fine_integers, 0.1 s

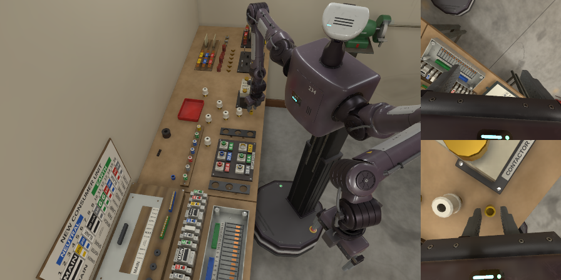R 73 -433 42, 1 -20 -98, -100 -3 0, 34. L 403 480 471, 0 0 -100, 0 100 0, 110. Base. Camera 771 594 1249, -24 -59 -77, -90 43 -5
7301,-43264,4203,21460,-20908,2227,3378,40285,48020,47077,-12,-31400,24,11000,0,0,0

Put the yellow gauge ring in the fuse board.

7391,-43272,4077,21465,-20904,2217,3378,40305,48012,47070,-13,-31406,28,11000,-4,-4,-2
